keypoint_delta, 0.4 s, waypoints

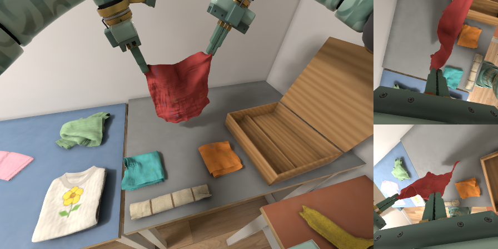R 73 160 463, -42 90 -8, 90 43 6, 2. L -125 192 420, 24 97 9, 32 1 -95, 2. Base. Head -14 46. Camera 503, 0 72 70, 100 0 0

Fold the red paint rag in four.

R510521503484490490489497497 L511484497451507485456508478 B500500500 E501500
